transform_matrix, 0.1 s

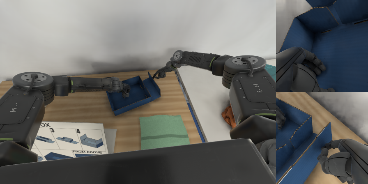R 552 -197 83, -55 25 -79, 79 46 -40, 0, tips 28 66 79, 24 93 102, 5 34 54, -9 31 50, -18 32 46. L 511 37 18, -12 7 -99, -84 52 14, 38, tips 13 -14 104, 17 -64 105, 3 -65 105, -10 -64 102, -23 -66 92. Base. Head -6 57. Camera 121 -8 649, 54 -5 -84, -10 -99 0
right matrix: -0.268 0.789 -0.553 0.552 0.850 0.464 0.251 -0.197 0.455 -0.403 -0.794 0.083; gripper: 0.000; thumb: 0.028 0.066 0.079; index: 0.024 0.093 0.102; middle: 0.005 0.034 0.054; ring: -0.009 0.031 0.050; little: -0.018 0.032 0.046
left matrix: -0.526 -0.842 -0.124 0.511 -0.851 0.521 0.071 0.037 0.005 0.143 -0.990 0.018; gripper: 0.038; thumb: 0.013 -0.014 0.104; index: 0.017 -0.064 0.105; middle: 0.003 -0.065 0.105; ring: -0.010 -0.064 0.102; little: -0.023 -0.066 0.092
base: 0.000 0.000 0.000
head: -0.101 1.001

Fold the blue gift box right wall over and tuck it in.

right matrix: -0.272 0.781 -0.562 0.554 0.838 0.479 0.261 -0.202 0.473 -0.400 -0.785 0.076; thumb: 0.028 0.065 0.079; index: 0.025 0.093 0.101; little: -0.018 0.031 0.046
left matrix: -0.525 -0.841 -0.134 0.510 -0.851 0.519 0.079 0.038 0.003 0.156 -0.988 0.012; gripper: 0.044; index: 0.018 -0.075 0.106; middle: 0.003 -0.066 0.106; little: -0.023 -0.065 0.092
